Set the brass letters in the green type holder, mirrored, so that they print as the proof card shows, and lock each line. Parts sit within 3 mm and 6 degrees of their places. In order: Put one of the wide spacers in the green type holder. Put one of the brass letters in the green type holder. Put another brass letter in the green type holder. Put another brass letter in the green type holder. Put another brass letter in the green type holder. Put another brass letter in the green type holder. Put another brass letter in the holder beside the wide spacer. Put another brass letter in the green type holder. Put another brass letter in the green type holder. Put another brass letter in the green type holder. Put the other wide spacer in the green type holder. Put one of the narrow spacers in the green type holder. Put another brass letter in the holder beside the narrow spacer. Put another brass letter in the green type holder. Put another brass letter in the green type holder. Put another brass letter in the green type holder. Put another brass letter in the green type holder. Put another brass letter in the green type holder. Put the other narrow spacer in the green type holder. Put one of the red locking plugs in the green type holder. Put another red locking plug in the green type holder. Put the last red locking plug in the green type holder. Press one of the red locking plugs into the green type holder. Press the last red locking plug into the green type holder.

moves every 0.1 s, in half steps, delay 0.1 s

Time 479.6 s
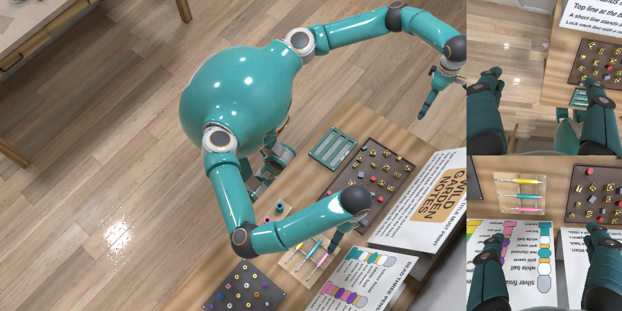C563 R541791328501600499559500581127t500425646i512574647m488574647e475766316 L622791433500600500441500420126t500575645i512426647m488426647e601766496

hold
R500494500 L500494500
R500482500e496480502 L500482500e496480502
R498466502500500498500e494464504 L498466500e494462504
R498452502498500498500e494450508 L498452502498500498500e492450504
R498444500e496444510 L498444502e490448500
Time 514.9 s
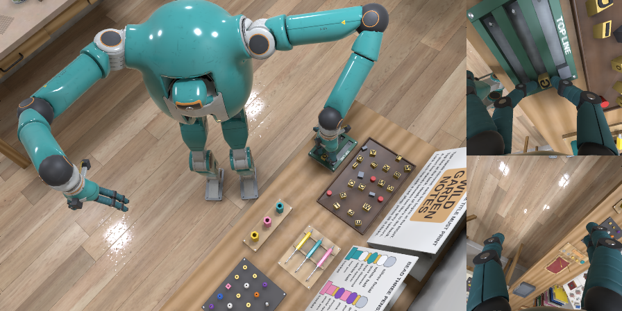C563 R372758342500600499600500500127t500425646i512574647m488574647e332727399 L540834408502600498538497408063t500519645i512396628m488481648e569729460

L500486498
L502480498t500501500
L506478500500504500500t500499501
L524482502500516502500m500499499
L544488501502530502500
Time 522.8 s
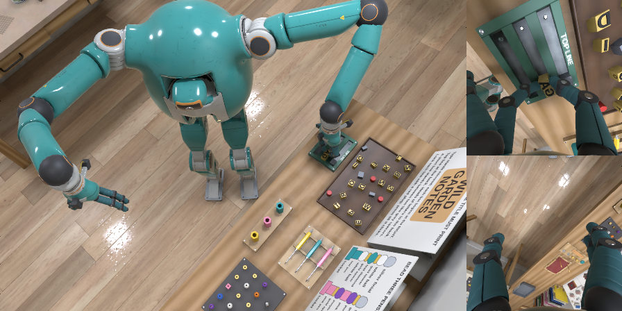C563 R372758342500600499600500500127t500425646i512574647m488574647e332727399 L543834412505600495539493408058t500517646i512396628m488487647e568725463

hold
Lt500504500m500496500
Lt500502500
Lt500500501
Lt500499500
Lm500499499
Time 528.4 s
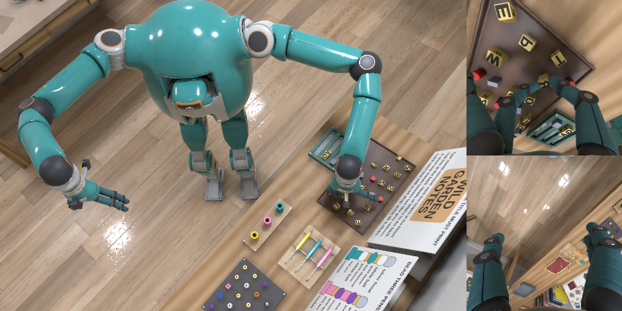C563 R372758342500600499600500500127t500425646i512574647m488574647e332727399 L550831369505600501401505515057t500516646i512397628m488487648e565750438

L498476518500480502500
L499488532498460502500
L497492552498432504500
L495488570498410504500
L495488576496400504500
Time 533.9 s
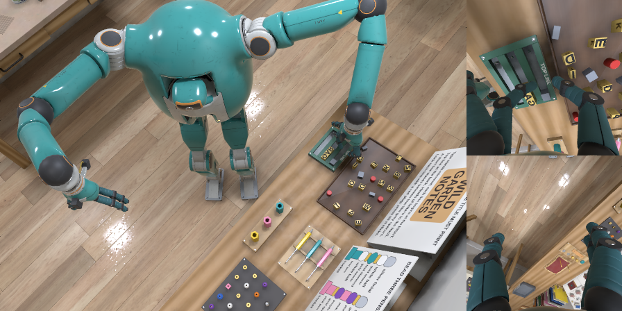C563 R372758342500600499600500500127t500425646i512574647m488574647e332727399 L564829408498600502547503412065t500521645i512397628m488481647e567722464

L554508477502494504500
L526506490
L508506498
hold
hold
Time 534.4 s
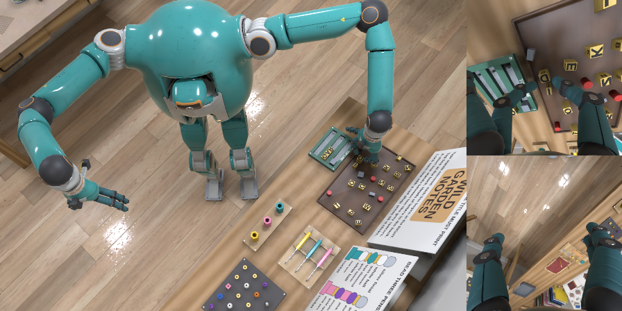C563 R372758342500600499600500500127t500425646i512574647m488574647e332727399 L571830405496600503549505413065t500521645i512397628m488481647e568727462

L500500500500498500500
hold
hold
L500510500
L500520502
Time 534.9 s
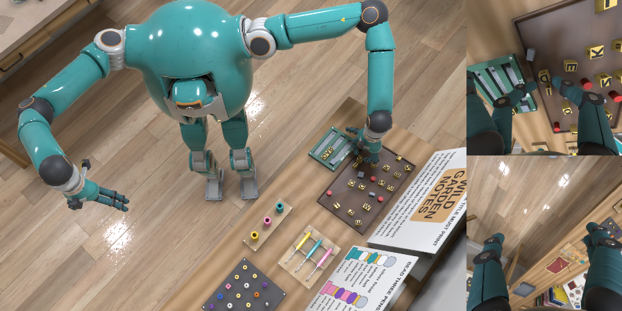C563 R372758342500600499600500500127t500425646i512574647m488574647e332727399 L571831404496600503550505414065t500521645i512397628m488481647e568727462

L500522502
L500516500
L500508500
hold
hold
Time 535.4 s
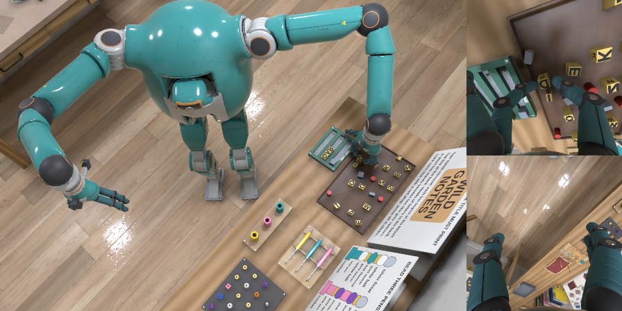C563 R372758342500600499600500500127t500425646i512574647m488574647e332727399 L571835405496600503550505414065t500521645i512397628m488481647e569729461

Lt500495501m500504501
hold
Lm500504500
Lt500498500m500506499
Lm500506499
Lm500506499
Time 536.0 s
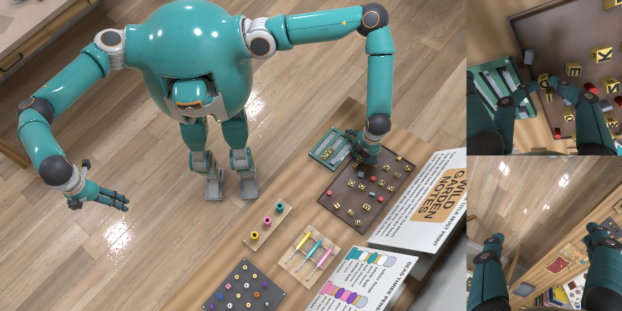C563 R372758342500600499600500500127t500425646i512574647m488574647e332727399 L571835405496600503550505414058t500517646i512397628m488487648e569729461

Lt500498499m500506498
Lt500496498m500507497
Lt500495497m500508497
Lt500494497
Lt500493497
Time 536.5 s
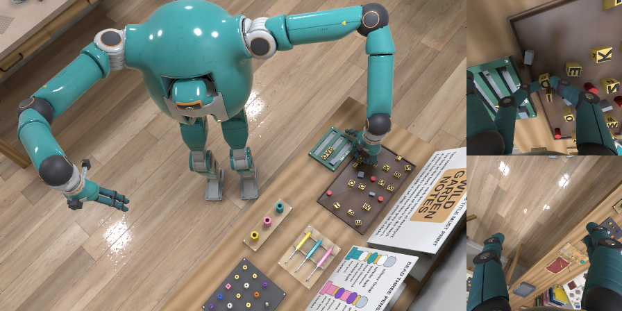C563 R372758342500600499600500500127t500425646i512574647m488574647e332727399 L571835405496600503550505414057t500517645i512397628m488488647e569729461

Lt500492498
hold
L500490500
L500476500
L502466500500498500500
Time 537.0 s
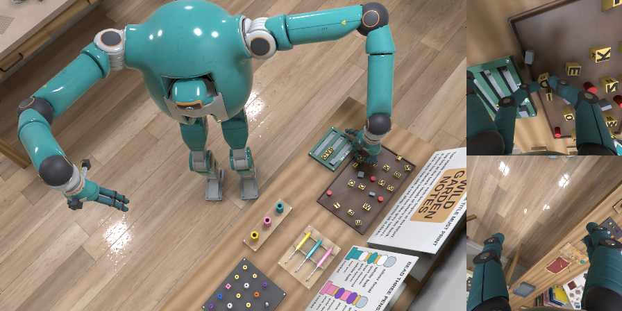C563 R372758342500600499600500500127t500425646i512574647m488574647e332727399 L571832405496600503550505414056t500515645i512397628m488487648e568728462

L506466502502504500500
L532476503502534500500
L558488507502564502500
L560498511504570504500
L548508507504558502500
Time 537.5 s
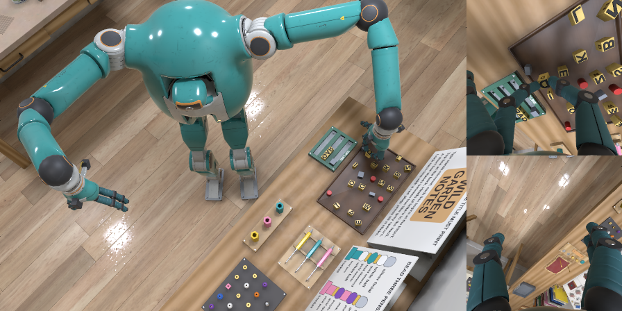C563 R372758342500600499600500500127t500425646i512574647m488574647e332727399 L581827406496600506516507401056t500515645i512397628m488487648e568726462

L528526504502534500500
L510538502
L500530502
L500514500
L500504500
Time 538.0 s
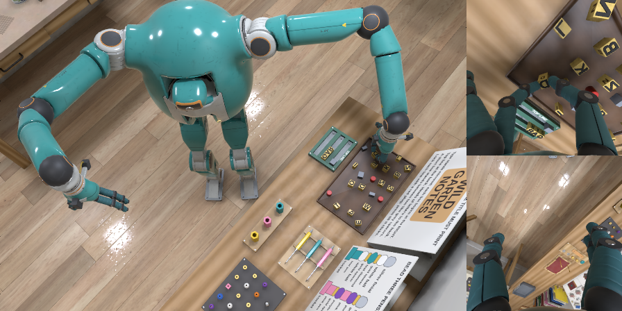C563 R372758342500600499600500500127t500425646i512574647m488574647e332727399 L584834407497600508501508400056t500515645i512397628m488487648e569731460

hold
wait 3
L500500498
L500502498502500502500
L500504498
L500504498502502502500
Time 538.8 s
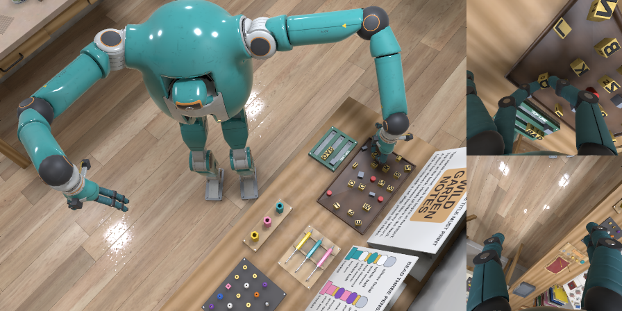C563 R372758342500600499600500500127t500425646i512574647m488574647e332727399 L584834407496600509501509400056t500515645i512397628m488487648e569733460

L500504498
L500502500500500500500
L500500500
hold
hold
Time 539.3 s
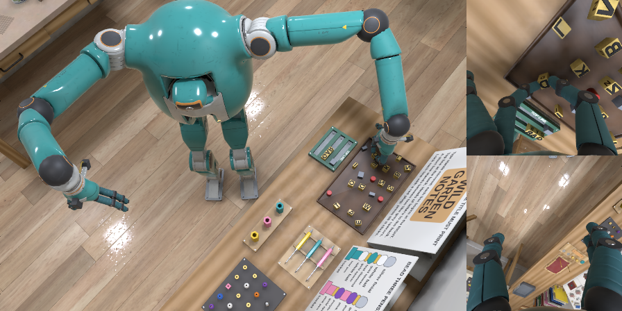C563 R372758342500600499600500500127t500425646i512574647m488574647e332727399 L584835406496600509500509400056t500515645i512397628m488487648e569733460

Lt500505499m500496499
Lt500504499
hold
Lt500504500m500495500
Lt500503501m500497500
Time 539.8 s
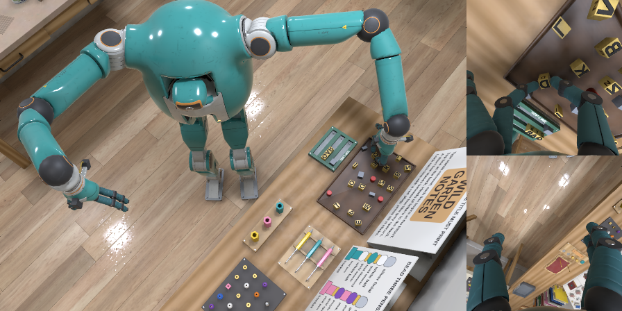C563 R372758342500600499600500500127t500425646i512574647m488574647e332727399 L584835406496600509500509400062t500519644i512397628m488483647e569733460

Lt500501501
Lt500500501
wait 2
L500492500
L500482500
L500476500
L500476500500496500500
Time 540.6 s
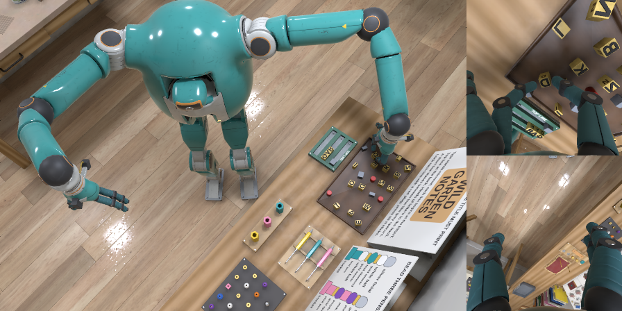C563 R372758342500600499600500500127t500425646i512574647m488574647e332727399 L584832407496600509500509400065t500521646i512397628m488481647e569731460

L500484500500482500500
L498496502498464500500
L498500504498438498500
L498500504498416498500
L498500502498408498500
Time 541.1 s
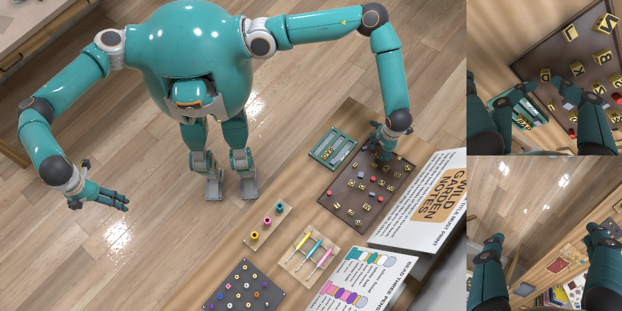C563 R372758342500600499600500500127t500425646i512574647m488574647e332727399 L584830407494600506536508407065t500521646i512397628m488481647e569728462

L496500504498406498500
L496500504500404496500
L498500504500408496500
L496500504500414498500
L498500504500424498500
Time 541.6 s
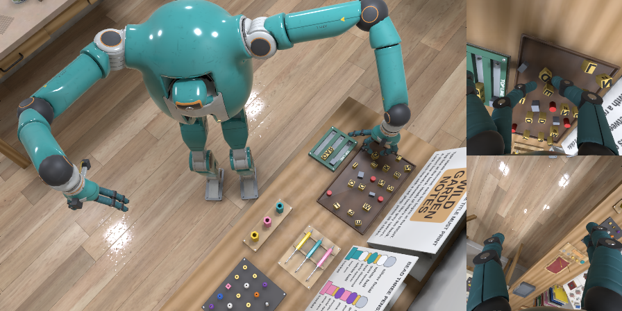C563 R372758342500600499600500500127t500425646i512574647m488574647e332727399 L583830408494600500595505468065t500521646i512397628m488481647e568725463

L498500502500444498500
L498500500500464500500
L498502500500482500500
L500504500
hold
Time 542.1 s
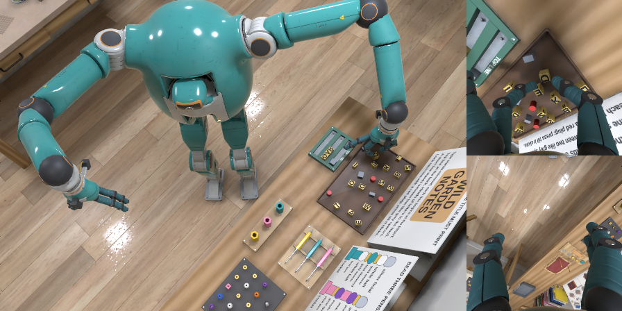C563 R372758342500600499600500500127t500425646i512574647m488574647e332727399 L583830408495600498600505507065t500521646i512397628m488481647e567724464

hold
hold
L500514500500508500500
L500524502500516500500
L500524502
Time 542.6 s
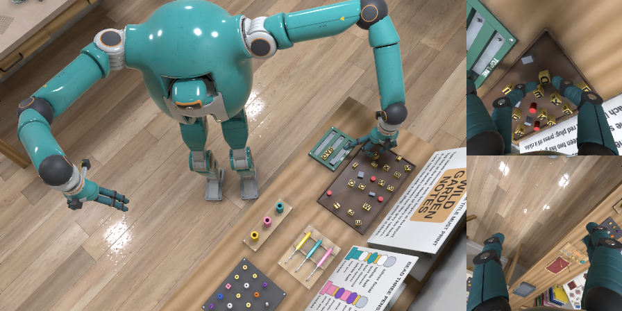C563 R372758342500600499600500500127t500425646i512574647m488574647e332727399 L583833408495600498600505500065t500521646i512397628m488481647e568726463

L502516500500504500500
L500510500
hold
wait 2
Lt500495500m500503501
hold
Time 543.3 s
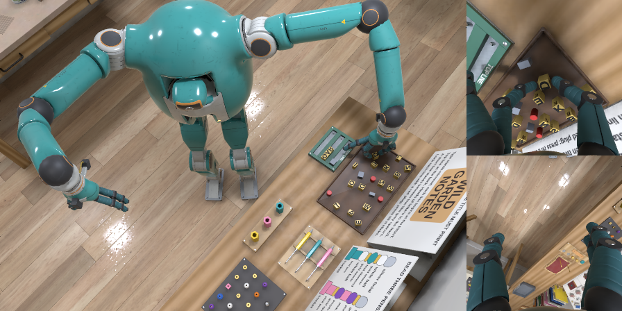C563 R372758342500600499600500500127t500425646i512574647m488574647e332727399 L583835408495600498600505499065t500520646i512397628m488481647e568728463

Lm500504501
Lm500505500
Lm500506499
Lm500507498
Lm500508497
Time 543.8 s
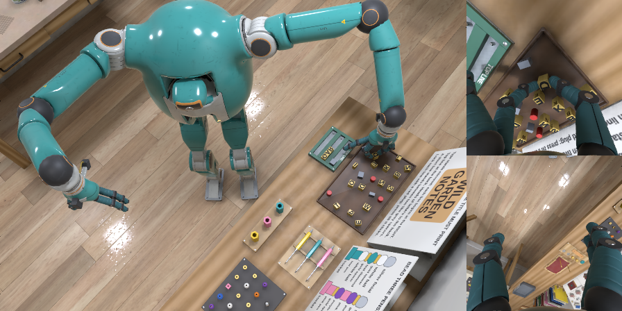C563 R372758342500600499600500500127t500425646i512574647m488574647e332727399 L583835408495600498600505499058t500516646i512397628m488485648e568728463

Lt500498499m500508497
Lt500496498m500508497
Lt500494498
Lt500493497
Lt500492497
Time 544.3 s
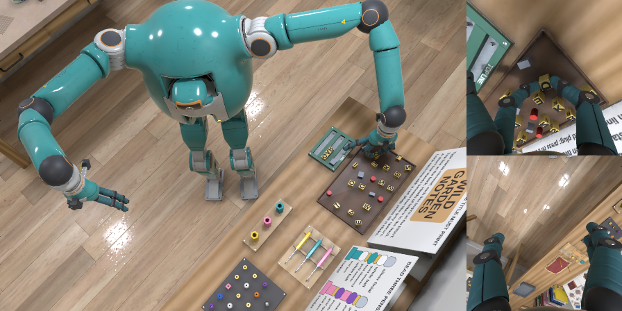C563 R372758342500600499600500500127t500425646i512574647m488574647e332727399 L583835408495600498600505499057t500517646i512397628m488488647e568728463

L500498500
L500488500
L500476500
L498468500
L494464500500502500500
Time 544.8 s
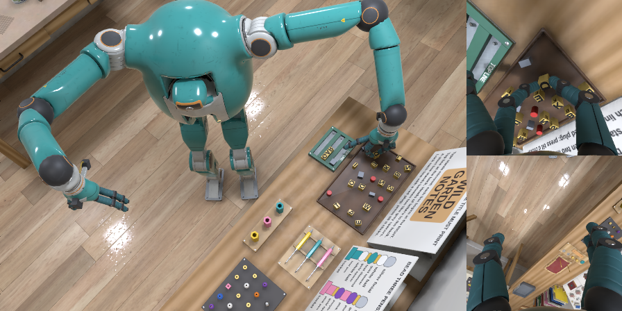C563 R372758342500600499600500500127t500425646i512574647m488574647e332727399 L583832408495600498600505498057t500515645i512397628m488487647e568724464

L482474506500516498500
L464486513502534496500
L442490519502556492500
L426488525502574490500
L416492529500582490500
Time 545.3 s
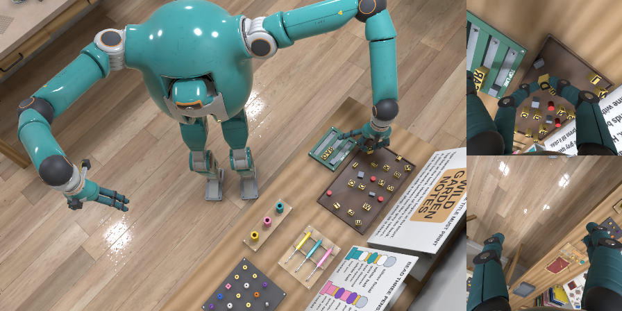C563 R372758342500600499600500500127t500425646i512574647m488574647e332727399 L575827411499600500596501474056t500515645i512397628m488487647e565718466

L416498529498584490500
L422504529496578490500e492484512
L432506525496568492500e496490508
L450506517496550496500
L470508512498530498500
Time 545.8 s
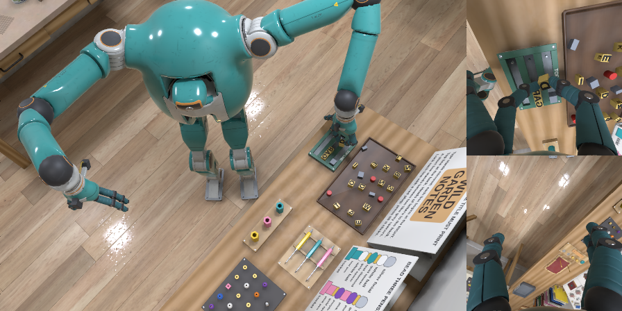C563 R372758342500600499600500500127t500425646i512574647m488574647e332727399 L554826418508600494553491416056t500515645i512397628m488487647e562711468

L484518504500514500500
L494524500
L498518498
L500508500
L500502500
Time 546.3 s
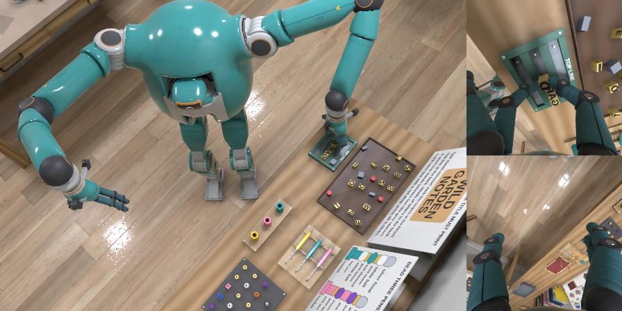C563 R372758342500600499600500500127t500425646i512574647m488574647e332727400 L550831420508599493540490409056t500515645i512397628m488487647e564714467

hold
hold
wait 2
L500502498500502500500
L502506496500506502500
L502508496500506502500
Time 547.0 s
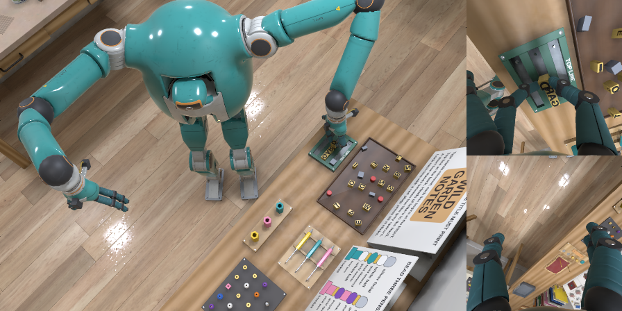C563 R372758342500600499600500500127t500425646i512574647m488574647e332727400 L550831419508599492539490408056t500515645i512397628m488487647e564715467

L500508498
L498506500
L498502502
L496502502
L496504500
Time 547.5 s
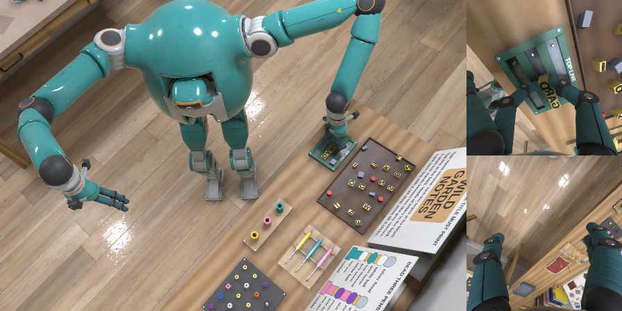C563 R372758342500600499600500500127t500425646i512574647m488574647e332727400 L550833419507599492537490408056t500515645i512397628m488487647e565717466

L498504496502502502500
L502502494506500504500
L502502494508500506500
L502502496506500508500
L502502498504500508500
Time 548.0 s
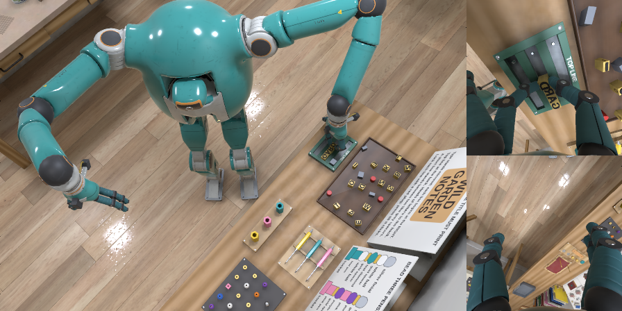C563 R372758342500600499600500500127t500425646i512574647m488574647e332727400 L549834419504600496537495407056t500515645i512397628m488487647e566719465

hold
hold
hold
Lt500505499m500496499
Lt500504499
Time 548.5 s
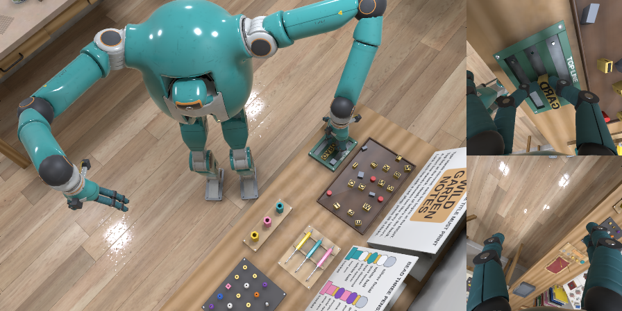C563 R372758342500600499600500500127t500425646i512574647m488574647e332727400 L549834418501600498537498407056t500515645i512397628m488486648e566719465

hold
Lt500504500m500495500
Lt500502501m500497500
hold
Lt500500501
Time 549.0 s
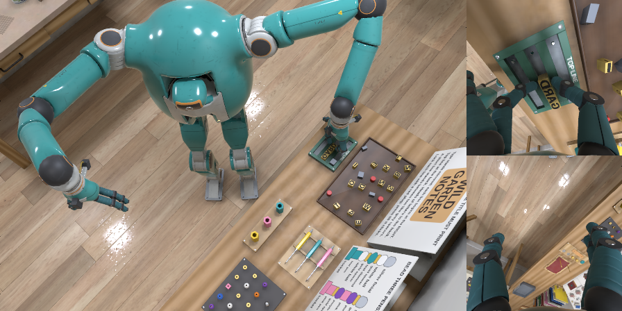C563 R372758342500600499600500500127t500425646i512574647m488574647e332727400 L549834418501600498537498407065t500521645i512397628m488480647e566719465

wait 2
L500492500
L500484498
L502480496
L502478492
L504484476500492500500
